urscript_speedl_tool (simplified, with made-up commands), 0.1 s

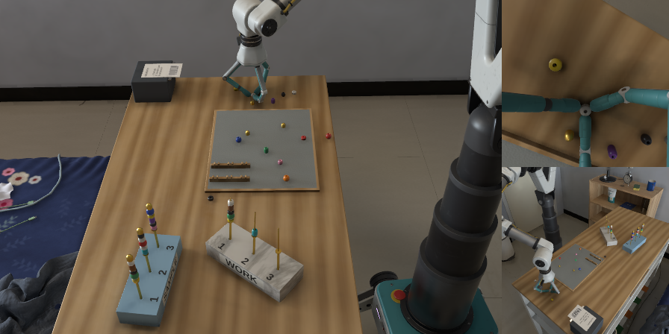R -25 950 1371, 0 100 0, 100 0 -8, 13, tips 0 -14 167, 11 7 167, -11 6 168. Base. Camera 1729, -2 66 75, 100 4 0

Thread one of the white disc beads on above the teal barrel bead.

speedl(in_tool([0.000, 0.000, 0.000, 0.00, 0.00, 0.00]), a=5)
rq_move(247)
set_thumb([0.000, 0.000, 0.000])
set_index([0.000, 0.000, 0.000])
set_middle([0.000, 0.000, 0.000])
set_base([0.000, 0.000, 0.00])
